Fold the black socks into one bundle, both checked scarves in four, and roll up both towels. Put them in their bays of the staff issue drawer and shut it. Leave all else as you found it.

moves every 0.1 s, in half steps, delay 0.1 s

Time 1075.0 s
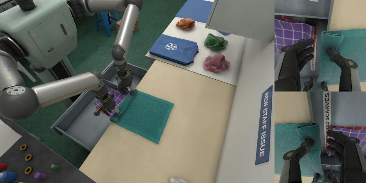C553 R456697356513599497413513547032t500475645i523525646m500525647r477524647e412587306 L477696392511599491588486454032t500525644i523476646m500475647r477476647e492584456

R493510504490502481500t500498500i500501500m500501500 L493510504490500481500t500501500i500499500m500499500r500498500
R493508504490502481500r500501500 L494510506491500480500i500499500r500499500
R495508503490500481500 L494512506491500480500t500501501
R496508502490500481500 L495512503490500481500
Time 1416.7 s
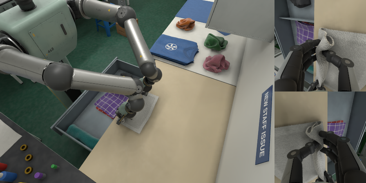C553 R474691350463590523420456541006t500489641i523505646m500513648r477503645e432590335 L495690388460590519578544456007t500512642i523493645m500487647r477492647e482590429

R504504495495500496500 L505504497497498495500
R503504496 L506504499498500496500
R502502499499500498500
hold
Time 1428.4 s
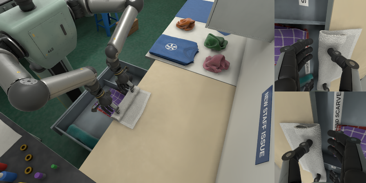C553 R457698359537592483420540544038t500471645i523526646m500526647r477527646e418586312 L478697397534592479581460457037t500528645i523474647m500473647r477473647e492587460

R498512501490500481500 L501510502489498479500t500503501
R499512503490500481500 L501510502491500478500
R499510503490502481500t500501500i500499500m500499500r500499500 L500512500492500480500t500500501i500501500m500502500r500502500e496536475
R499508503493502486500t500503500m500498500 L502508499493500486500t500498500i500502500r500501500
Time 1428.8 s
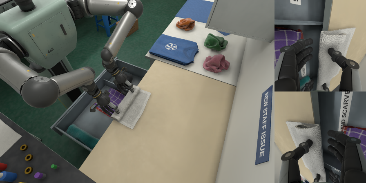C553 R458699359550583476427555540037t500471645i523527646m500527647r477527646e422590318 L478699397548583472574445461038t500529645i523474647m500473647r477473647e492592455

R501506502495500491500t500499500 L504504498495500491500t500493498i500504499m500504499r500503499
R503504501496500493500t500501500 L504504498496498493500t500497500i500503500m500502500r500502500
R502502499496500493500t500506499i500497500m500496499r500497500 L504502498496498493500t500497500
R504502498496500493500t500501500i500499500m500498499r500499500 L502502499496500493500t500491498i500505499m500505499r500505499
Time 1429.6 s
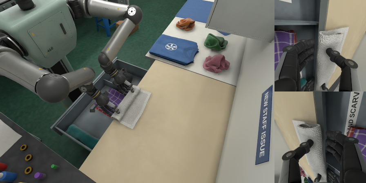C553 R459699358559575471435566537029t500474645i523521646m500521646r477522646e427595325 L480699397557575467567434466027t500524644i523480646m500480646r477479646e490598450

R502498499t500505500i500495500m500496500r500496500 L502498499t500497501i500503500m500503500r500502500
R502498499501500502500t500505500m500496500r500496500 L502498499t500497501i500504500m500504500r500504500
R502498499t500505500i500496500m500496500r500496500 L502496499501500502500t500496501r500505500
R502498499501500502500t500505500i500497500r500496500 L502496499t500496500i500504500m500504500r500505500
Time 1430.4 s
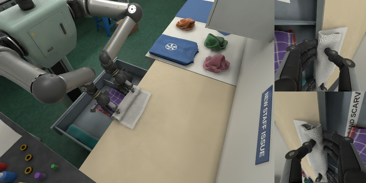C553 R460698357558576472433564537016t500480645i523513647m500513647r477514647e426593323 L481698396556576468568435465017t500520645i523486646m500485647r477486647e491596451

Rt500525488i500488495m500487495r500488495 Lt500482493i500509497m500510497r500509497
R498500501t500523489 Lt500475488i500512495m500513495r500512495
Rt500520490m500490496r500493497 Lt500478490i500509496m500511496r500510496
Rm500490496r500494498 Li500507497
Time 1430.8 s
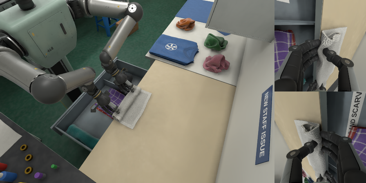C553 R461698357558576472433565537007t500485643i523508645m500510646r477508644e426592323 L482697396556576468568435465008t500514644i523493644m500489646r477492645e491595452

Rt500520490r500493497 Lt500480490m500511496r500507497
Rm500489496 Li500506498
hold
Ri500492497 Lt500479490
hold
Li500506497m500512496
Rt500521490
R496498502 L496498502
R496494502 L496494502
R498490501 L498490501r500507497
R497488499 L498488501i500506498
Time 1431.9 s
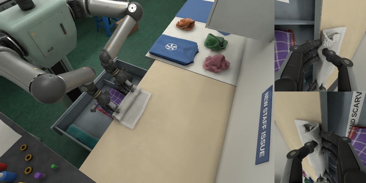C553 R461697357558576472433564537007t500486643i523507644m500510646r477508644e426592322 L482697396556576468568435465007t500513643i523495644m500489646r477493644e491595452

R499488498 L498488501
R500488500 L500488500i500507497m500513495
R502488499503500505500 L502488499503498505500t500481490i500507497r500508497
R503488496507500512500 L502488499507500514500
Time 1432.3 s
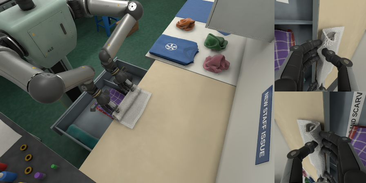C553 R461695357558577472433564538006t500487643i523506644m500511646r477508644e425590322 L482694396556576468568436465006t500512643i523495644m500488646r477493644e491593452

R503488494509500518500m500488495 L503488496510500519500
R504488495510500519500r500492497 L505488497510500519500m500514495
R506490495511500521500 L507488496511500521500
R508490494511500521500 L507490496511500521500t500481490
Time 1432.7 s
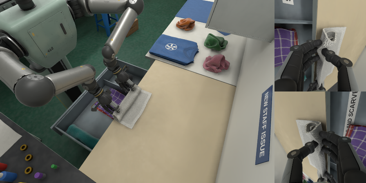C553 R462693356548585477426553541006t500487643i523506645m500511646r477508644e420585315 L483692395546585473575447461006t500511643i523495644m500488647r477494645e492588458

R506490495511500521500i500492497 L507492496510500519500i500507497
R506492495511500521500 L505492497511502521500
R506492495511498521500m500487495 L505492497511502521500
R504494495510498519500 L506492499511500521500m500515494
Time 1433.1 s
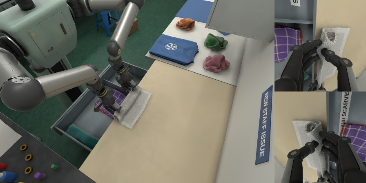C553 R463691356534593484419537545006t500488643i523507645m500512646r477508645e416582310 L484691394532593480582463457006t500511643i523495645m500487647r477493645e493585463

R503494494511500521500 L508494498511500521500
R504494495511500521500 L507494496510500519500
R506496495511500521500t500518491 L505494497510500519500
R505498493510500519500m500486494 L505496497511500521500
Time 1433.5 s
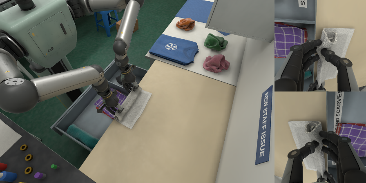C553 R465690355519598493414520546006t500489642i523507645m500512647r477508645e414581309 L486690393517598488586479454005t500510642i523494645m500487647r477493645e492584464

R504496495511500521500 L506496499511500521500
R504496495511500521500i500491496 L506496499510500519500
R503498494511500521500 L506496499511500521500
R503498494510500519500m500485494 L506498499513500520500
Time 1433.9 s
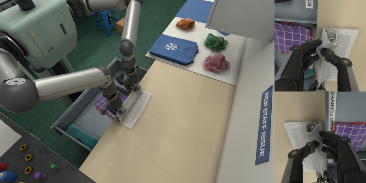C553 R466689355504600501412503547006t500489642i523507645m500513647r477508645e415582309 L487689393502600496588496453005t500510642i523494645m500487647r477493645e492584462

R503500494508500520500r500491496 L506500499512500519500
R502500495509500522500 L506500499510500519500
R501500497508500516500 L504500500507500514500
hold
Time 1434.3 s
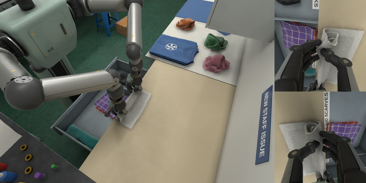C553 R467689354489599509412486546005t500490642i523507645m500513647r477508645e418583313 L488689392487599504587514453005t500509642i523494645m500487648r477493645e491585456

hold
R498500496502500508500 L501498502505500506500
R503502494507500517500 L508500498510500515500
R507502492508500519500 L512502496509500518500
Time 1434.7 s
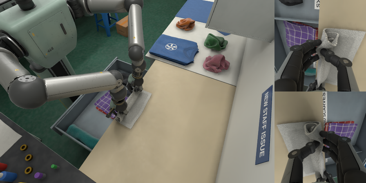C553 R468689354484598512413481545005t500490642i523507645m500513647r477508645e419584314 L488689392482598507586519453005t500509642i523494645m500486648r477493645e491585453

R509502491508500519500 L512502496509500518500e486502448
R505502493509500518500 L510500497511500517500i500508496r500509496e481498438
R503502494509500518500 L510498497510500515500e478502437
R505502493505500513500 L510500497508500511500
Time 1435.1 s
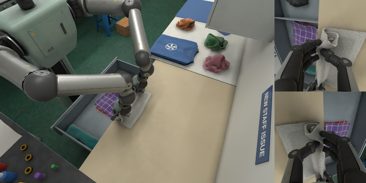C553 R470689353472594518416466543005t500490642i523507646m500513647r477508645e425586322 L491689391469594514582534455005t500509642i523494645m500486648r477493645e488585443

R508500494502500508500 L512500496504500507500
R506502495501500506500 L510504497502500504500
R505502493 L508504498504500503500
R505504493502500504500 L508504498504500503500
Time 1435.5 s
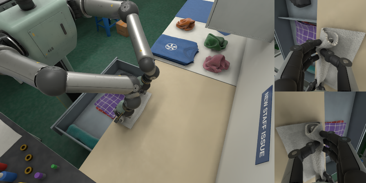C553 R472689351465591522419459542005t500491642i523507646m500513647r477508645e429589329 L493689389463591517580541456005t500509642i523494645m500486648r477493646e485587435

R505504493502500504500 L510502497
R506504495 L508502498
R506502495497500499500 L506502499499500498500
R503504494495500496500 L507504501498500496500
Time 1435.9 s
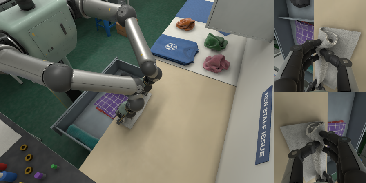C553 R475690350463590523420457541005t500491642i523507646m500513648r477508645e432591334 L495690388461590518579543456005t500509642i523494645m500486648r477493646e483589430

R503504494 L509504500499500494500
R503504494497502495500 L508506498499500494500
R504504495 L506506499
R502504495
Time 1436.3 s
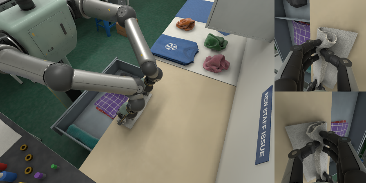C553 R477691349466592521418460542005t500491642i523507646m500513647r477508645e431591334 L497690387464592517580540455005t500509642i523494645m500486648r477492646e483589430

R498502496497500499500 L501500502499498498500
L500500504
hold
hold
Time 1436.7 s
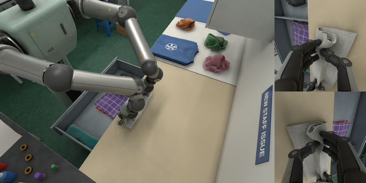C553 R477691349467592521418461542005t500491642i523507646m500513647r477508645e431591334 L498691387464592516581539456005t500509642i523494645m500486648r477492646e483589430

R498502496t500516492 L503500501t500484492
R502502495t500511495i500494497m500488495r500494497 L504502500t500489495i500505498m500512495r500506497
R502502495499500498500t500502500i500501500m500495498r500501500 L504502500500500496500t500498500i500498500m500506497r500499499
R502500495497500495500t500494503i500506501m500500499r500505501 L505502502498500492500t500506503i500493502m500501499r500495501
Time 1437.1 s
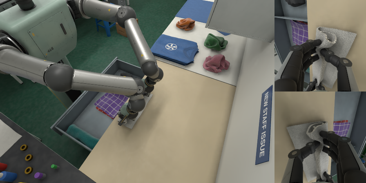C553 R478691348467592521418461542005t500491642i523507646m500514647r477508645e432592335 L499691386464592516581539456005t500509642i523494645m500486648r477492646e482590429

R502500495494500492500t500494503i500507501m500500499r500505501 L505500502498500492500t500507503i500492501m500500499r500494501
R503502496494500492500t500494503i500506501r500504501 L503500501495500491500t500507503i500493501
R501502497493500488500t500494502i500506501m500501499r500504501 L503502501493500488500t500506501i500495500m500500498r500496500
R501498497492502484500t500495501i500504500r500504501 L503500501493500486500t500505501i500498500r500497500
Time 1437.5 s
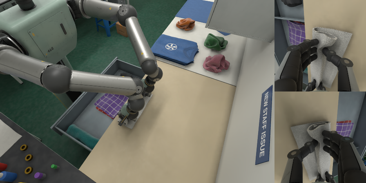C553 R479692347471594518416466543013t500485645i523514647m500515647r477514646e431590332 L500691386469594514583534455013t500515645i523486646m500485647r477486647e484589433

R501496497492502484500t500495500i500505500m500501499r500505500 L502498499493500486500t500506500i500498500m500498499r500496500
R502498499493500486500t500498500i500503500r500503500 L502498499493500486500t500504500i500498500
R504500498493500488500t500499499i500504500m500501499r500504500 L504498498493500486500t500502500i500497500m500497500r500496500
R504500498493500488500m500501499r500503500 L504500498493500488500i500496500m500497500
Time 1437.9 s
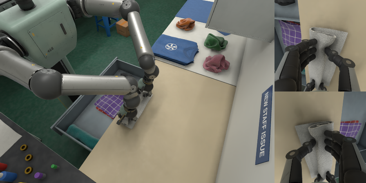C553 R480691347482597513414478545021t500480646i523519647m500518647r477519647e426588324 L501691385479597508586522454021t500521645i523483647m500483646r477481647e487586440

R504498498493500488500t500499499i500504499m500502499r500503500 L502500499494500489500i500496500m500497500r500497500
R503498496493500488500 L502500499494500489500t500501499i500496500m500497500r500498499
R503498496492500484500t500497500i500503500m500501500r500502500 L503498501492500484500i500497500m500497500r500498499
R502496499491502482500t500497500i500503500m500502500r500503499 L502496499490500481500t500502500i500497500
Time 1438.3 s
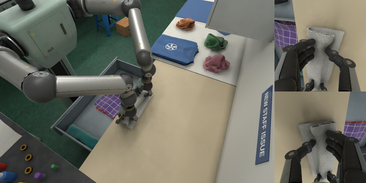C553 R481691346490599508412488546025t500479645i523523646m500522646r477523647e424586320 L502691385487599504587513453026t500522645i523479647m500478646r477477647e489585445

R502496499490502481500t500497500 L502496499490500481500t500502500i500497500m500498500r500499500
R502496499490500481500t500497500i500502500m500502500r500502500 L502498499490500481500t500503500i500497500m500497500r500498500
R502496499490500481500t500497500i500502500r500502500 L502498499490498481500t500503500
R502498499492500484500i500501500r500501500 L502498499492500484500
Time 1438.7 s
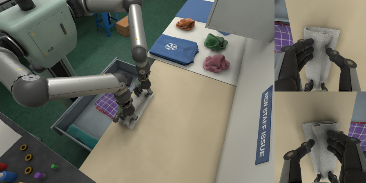C553 R482691346504600501412503547031t500476645i523526646m500525646r477526646e420584315 L503691384502600496588497453031t500524645i523475647m500475647r477475646e490583452

R502498499494500489500 L502498499494500489500r500501500
Ri500499500r500499500 Li500501500m500501500
Rm500499500
Ri500498501m500498500r500498501 Li500502500m500502500r500502501
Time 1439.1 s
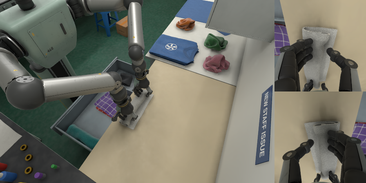C553 R483690346512599497412512547034t500474645i523527646m500526646r477527646e418583313 L504690384509599492588488454035t500526645i523473647m500473646r477473646e491582455

Lm500502500r500503501
R498494501501500502500i500498500m500498500r500497500 L498494501501500502500i500502499m500502500r500503500
R498488501502500504500i500498500 L497488504502500504500m500502500r500503500
R498484501502500504500 L497484504505500504500i500502500
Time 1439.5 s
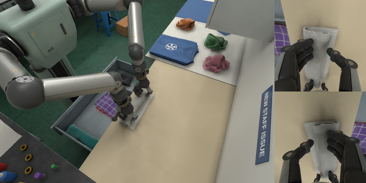C553 R483689345511599498412511547033t500474645i523525647m500525646r477525647e418583313 L504689384509599492588489454033t500526645i523475646m500475646r477475647e491582455

R498482501503500505500m500499500 L496482502505500504500i500501500
R498482501503500505500 L496482500502500504500i500500501
R496482502502500504500m500501500 L494482501503500505500r500499500
R489488506502500504500m500501500r500501500 L488488507
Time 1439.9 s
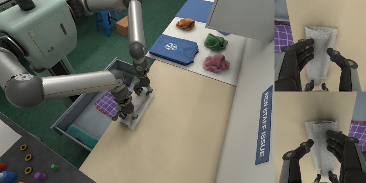C553 R483686346507600500412507547032t500474645i523524647m500524646r477524646e418582313 L503686384505600495588493453032t500526645i523476647m500476646r477477647e491580454

R481494508502500504500 L481494510502500504500m500499500
R478498509502500504500 L479498511502500504500
R479498511502500504500 L479498511502500504500
R480498513502500504500 L479498511502500504500
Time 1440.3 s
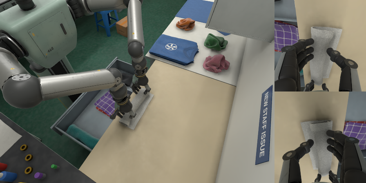C553 R479685347505600501412504547033t500474645i523524647m500524646r477525647e417581312 L500685386502600496588496453032t500526645i523476647m500476646r477476647e491579455

R479498511502500504500 L479498511502500504500
R477498512502500504500 L477496512502500504500
R477498512502500504500 L476496510502502504500
R479496511502500504500 L478498509502502504500
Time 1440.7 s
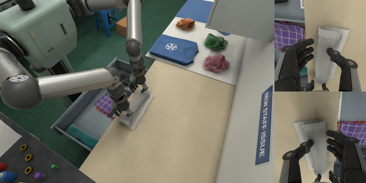C553 R475685350502600502412501547033t500474645i523524647m500525646r477525647e417581311 L495685389500600498588499453033t500526645i523476647m500475646r477476647e491579457

R481498510502498504500 L481498510502500504500
R488498507 L486498507
R493498504501500502500 L495498503501500502500
hold
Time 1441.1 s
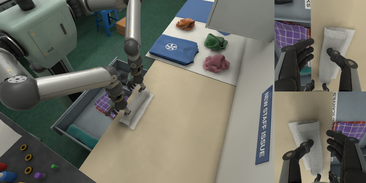C553 R472685351500600503412498547033t500474645i523524647m500525646r477525647e416581311 L492684390498600499588501453033t500526645i523476647m500475646r477476647e491579458

hold
hold
hold
R500504500 L500504500
R504508498 L504508498
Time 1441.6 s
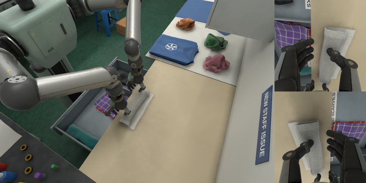C553 R472685351499600504412498547033t500474645i523524647m500525646r477525647e416581311 L492685390497600499588502453033t500526645i523476647m500475646r477476647e491579458

R504510495 L507510496
R503508496 L507508496
R504508498 L505508497
R504508498 L505508497
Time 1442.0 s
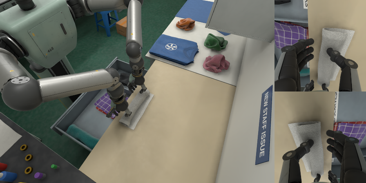C553 R473687351499600504412498547033t500474645i523524647m500525646r477525647e417582311 L494687389497600499588502453033t500526645i523476647m500475646r477476647e491581456

R504510498 L507508496
R504510498 L506508495
R502508499 L503508496
R500506500 L500508500
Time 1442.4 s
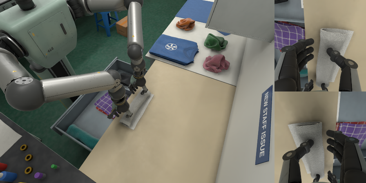C553 R474689350499600504412498547033t500474645i523524647m500525646r477525647e417584312 L495689388497600499588502453033t500526645i523476647m500475646r477476647e491582455

R498508501 L499508503
R498508501 L497508504
R497508499 L498508501
R497510499 L498510501t500501500
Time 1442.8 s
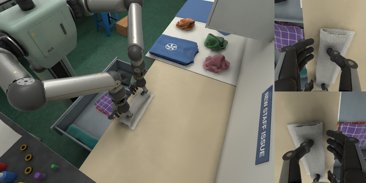C553 R474691350500600504412498547032t500474645i523524647m500525646r477525647e418585312 L495691388497600499588502453032t500525645i523476647m500475646r477476647e491583455

R497510499 L498510501
R497510499 L499510503
R497510499 L499510503
R497512499 L499512503t500502501
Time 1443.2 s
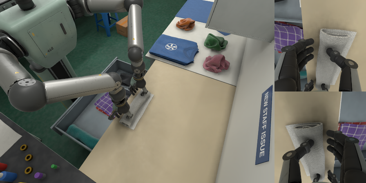C553 R474693350500600504412498547032t500475644i523524647m500525646r477525647e418586312 L495693388497600499588502452032t500525644i523476647m500475646r477476647e491585454

R496514500 L499512503
R495516498t500498501 L497514504t500503501
R491514500 L494514505
R486512503 L489512508t500504502
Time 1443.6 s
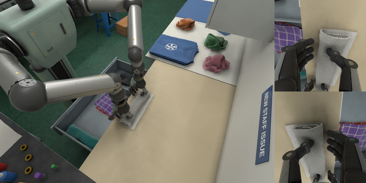C553 R474694350501600503412499547031t500475644i523524647m500525646r477525647e418587312 L495693388498600498588501453031t500524644i523476647m500475646r477476647e491585454

R482510505t500498502 L487510509
R482510505 L485510510
R480512506 L483512511
R479512507 L481512512
